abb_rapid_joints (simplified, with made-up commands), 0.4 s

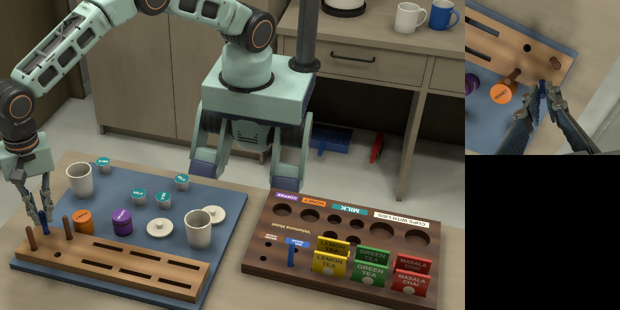R joints 29 53 6 60 -4 67 -64, 608 -284 95, 0 1 -100, 64 -77 -1, 11. Torso joints 338. Base. Camera 1372 365 965, -76 -23 -61, -29 96 0
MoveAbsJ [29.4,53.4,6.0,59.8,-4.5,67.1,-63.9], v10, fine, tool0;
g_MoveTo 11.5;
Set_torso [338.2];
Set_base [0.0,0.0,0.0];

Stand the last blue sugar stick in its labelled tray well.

MoveAbsJ [29.4,53.1,6.0,59.6,-4.4,67.6,-63.9], v10, fine, tool0;
g_MoveTo 8.2;
